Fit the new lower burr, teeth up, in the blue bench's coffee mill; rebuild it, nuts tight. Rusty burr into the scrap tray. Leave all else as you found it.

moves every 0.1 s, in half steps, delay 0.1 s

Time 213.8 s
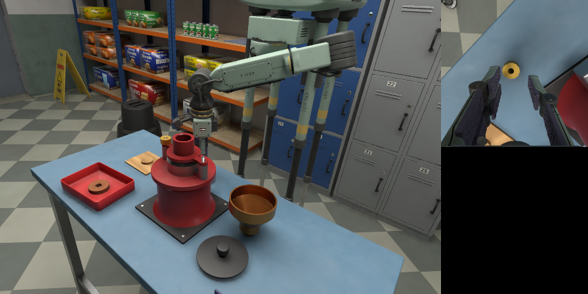C529 R490615440501600500518500402037e576528436

R502504500500494500500
hold
hold
R498514500
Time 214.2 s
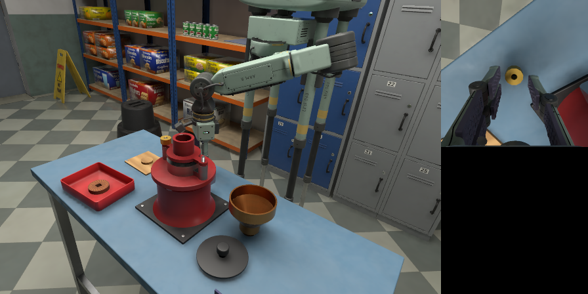C529 R490617441500600500528500404037e576529436

R498530500500502500500
R500534502
R500524500
R502512500
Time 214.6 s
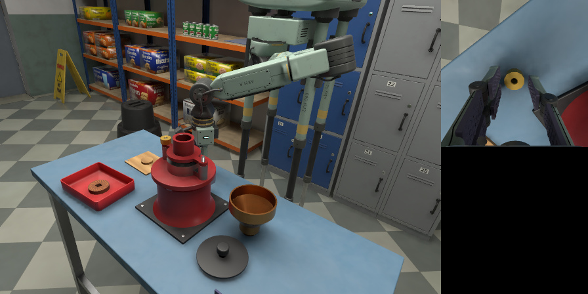C529 R490622441500600500527500404037e575531435

hold
R500500500
R500500500500500500463
hold
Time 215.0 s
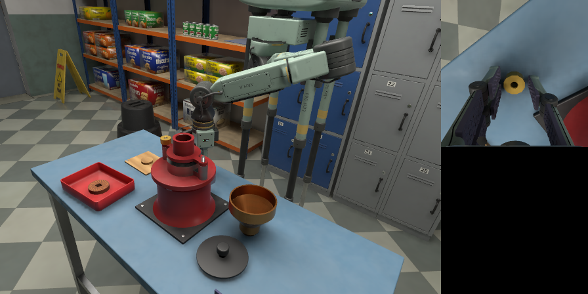C529 R490624441500600500527500404037e575532434

R500500500
hold
hold
hold
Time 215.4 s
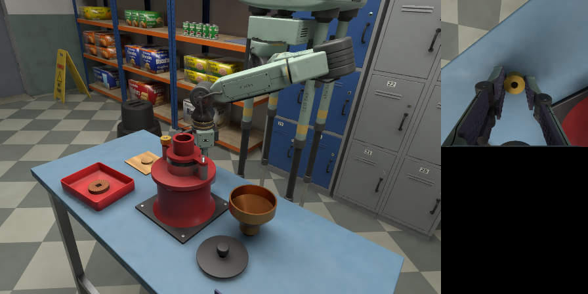C529 R490624441500600500527500404026e575532434

hold
hold
hold
hold
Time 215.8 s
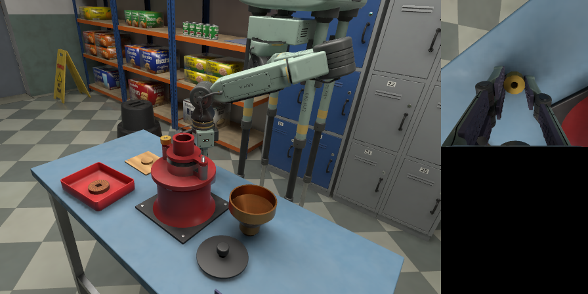C529 R490624441500600500527500404026e575532434

R500468500
R500436500500492500500e517494509
R500412496500456500500e523490512
R501402490502418500500e521498510
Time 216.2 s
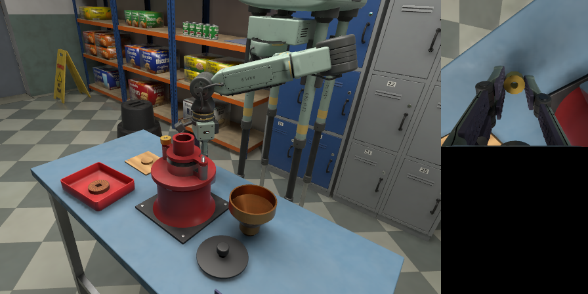C529 R490615441500600500532500405026e577530436

R500398476500396500500e517488511
R503406464500392498500e511494507
R502410450500390498500e506494504
R503416442502394500500e500486506
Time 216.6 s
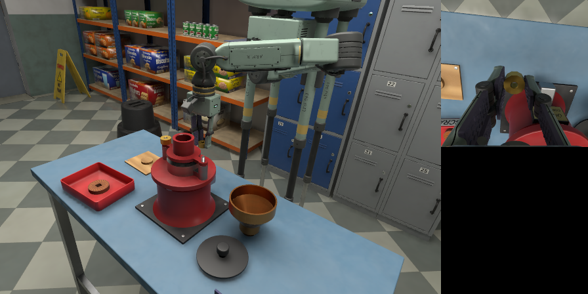C529 R491594435500600500587500451026e581528438

R503418436500392500500e496484504
R503420434500394500500e490480503
R504426428500392500500e485464509
R504434422500392500500e480480500
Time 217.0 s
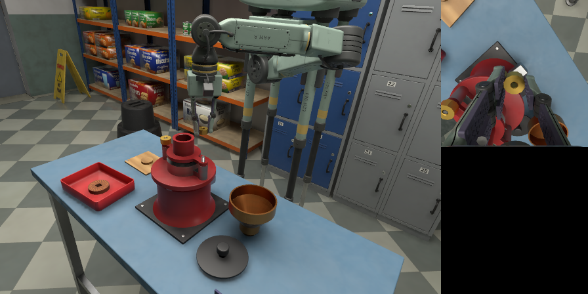C529 R491577422499600501596500527026e580526439

R505444414498392498500e474484496
R503460408500394498500
R504474402498394500500
R506488402498396500500
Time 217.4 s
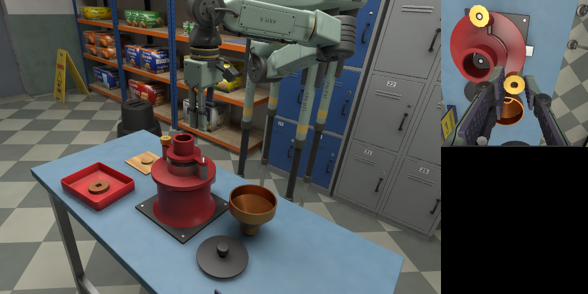C529 R492566403500600501549499587026e575520439

R507508414498406500500
R503526432498422500500
R501540460498452500500
R501546486
